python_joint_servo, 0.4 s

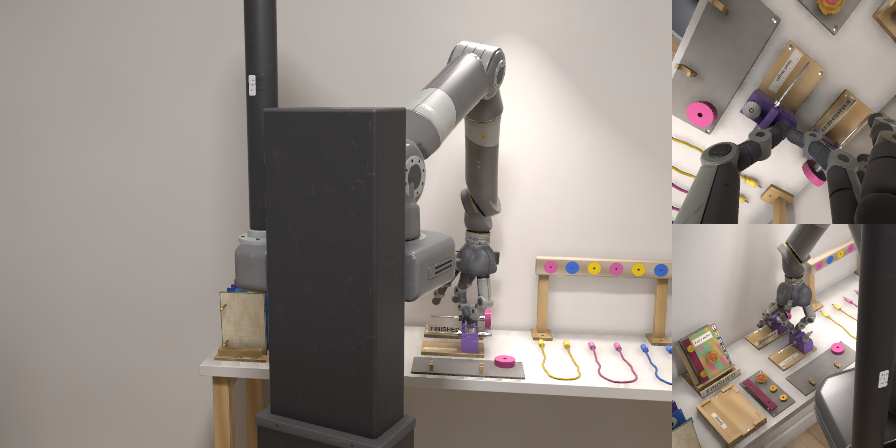R joints 6 57 15 90 -26 41 -51, 646 62 83, -2 6 -100, 58 82 4, 4, tips 0 -14 172, 30 112 166, 0 13 176, -30 114 166. Torso joints 901. Base. Camera -1085 -597 621, 84 51 -17, 51 -86 -1
arm.servo_j([0.112, 0.998, 0.259, 1.577, -0.456, 0.720, -0.888])
arm.gripper.move(0.004)
arm.move_thumb(0.000, -0.014, 0.172)
arm.move_index(0.030, 0.112, 0.166)
arm.move_middle(0.000, 0.013, 0.176)
arm.move_ring(-0.030, 0.114, 0.166)
torso.move(0.901)
base.move(0.000, 0.000, 0.000)

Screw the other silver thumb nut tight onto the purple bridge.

arm.servo_j([0.115, 0.979, 0.262, 1.589, -0.454, 0.732, -0.888])
arm.gripper.move(0.050)
arm.move_thumb(0.000, -0.045, 0.176)
arm.move_index(0.030, 0.124, 0.157)
arm.move_middle(0.000, 0.035, 0.178)
arm.move_ring(-0.030, 0.124, 0.158)
